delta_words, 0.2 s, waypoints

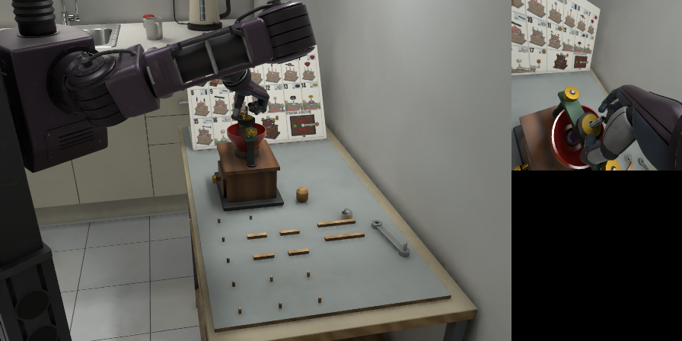R -19 447 1128, -7 100 7, 75 1 66, 24, tips 13 14 91, 14 65 91, 5 36 62, -8 34 55, -18 33 48. Base. Camera 656, 0 46 89, 100 0 0

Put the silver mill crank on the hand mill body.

R left 1 up 15 open 1t500499500i500500500m500500500r500500500l500500500
